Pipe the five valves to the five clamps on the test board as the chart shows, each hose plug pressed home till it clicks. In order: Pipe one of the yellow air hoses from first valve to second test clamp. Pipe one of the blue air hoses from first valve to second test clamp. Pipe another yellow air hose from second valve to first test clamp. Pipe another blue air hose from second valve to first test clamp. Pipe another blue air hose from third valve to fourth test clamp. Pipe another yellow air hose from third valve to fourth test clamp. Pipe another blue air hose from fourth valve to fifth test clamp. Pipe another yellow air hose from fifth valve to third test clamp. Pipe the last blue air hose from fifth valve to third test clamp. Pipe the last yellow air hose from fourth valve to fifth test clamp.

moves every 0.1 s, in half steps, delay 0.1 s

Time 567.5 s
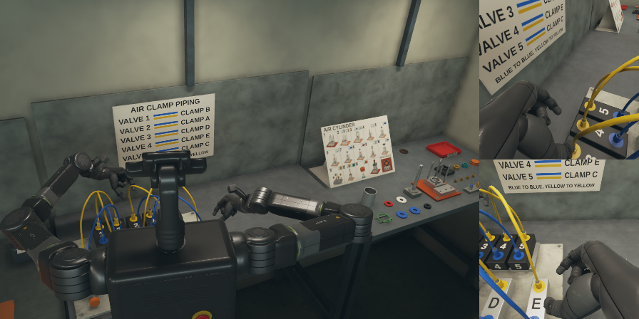C531 R492731545440579490483500599025t515519624i515575626m506544574r490541563l479539559e594687489 L407725571551584482466500406029t514485624i515425625m506457574r490459564l478460558e355699483

R501414496501502493500 L492398488502494504500t501496501l501500501
R498416496501502493500r500499501 L492398488502492504500r500500501e488446495
R497422497501504493500r500499501 L489402482502490507500r500500501e487442491
R497424497501506490500 L487404475502486510500l500501501
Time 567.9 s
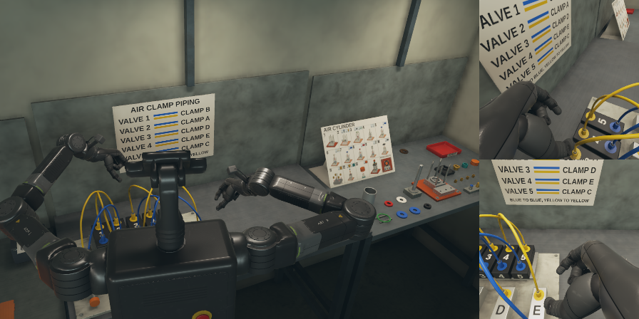C531 R493713545443582491485500599025t515519624i515575626m506544574r490541565l479539559e595684489 L405704569549586486471501404026t515481624i515425625m506457574r490460566l479460559e352689482

R496436496502508489500 L486420471501484511500
R496450496502508486500e483476528 L483440471501482511500e490476491
R497464497502506489500 L486458477502486510500e485470478
R499474499501504493500 L489472482502490507500e488474481
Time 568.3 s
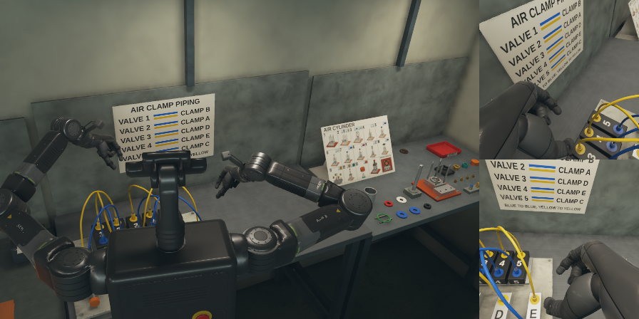C531 R493702545450587495490500600025t515519624i515575626m506544574r490540566l479539559e592679494 L402690564543590492483500401025t515481625i515425625m506457574r490460566l478461560e349680478

R499486499501502496500 L494482489502494504500e492482488
L500494494e497498495
hold
hold
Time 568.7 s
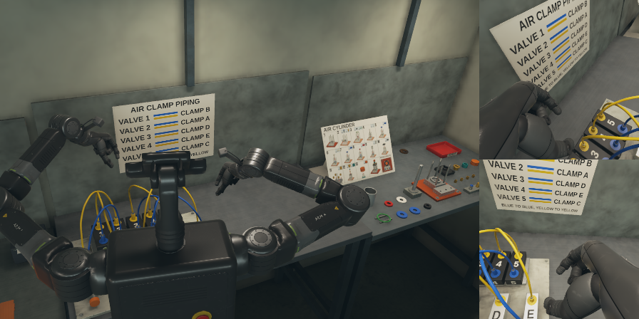C531 R493700545453588496492500600025t515519624i515575626m506544574r490540566l479539559e590677496 L401687562541591495487500401025t515481625i515425625m506457574r490460566l478461560e347676476

hold
R500498497
hold
hold
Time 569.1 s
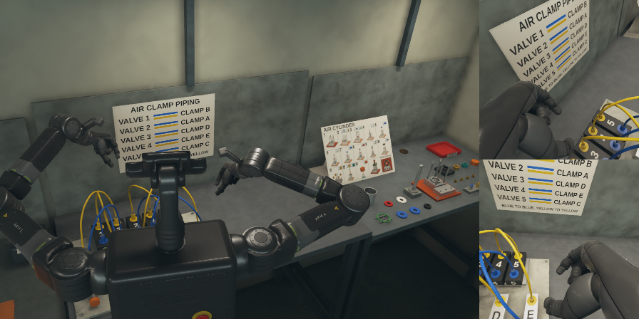C531 R493699545453588496492500600025t515519624i515575626m506544574r490540566l479539559e590677496 L401687562541591494486500401025t515481625i515425625m506457574r490460566l478461560e348676476

hold
hold
hold
hold
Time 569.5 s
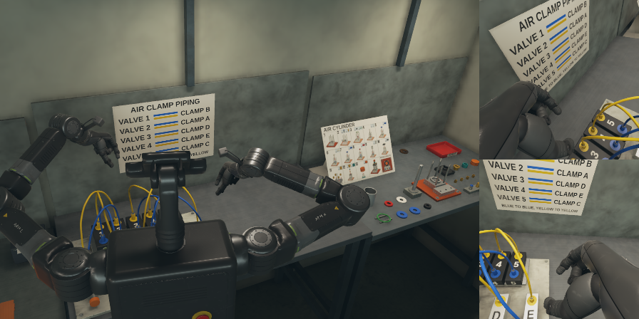C531 R493699545453588496492500600025t515519624i515575626m506544574r490540566l479539559e590677496 L401687562541591494486500401025t515481625i515425625m506457574r490460566l478461560e348676476

done
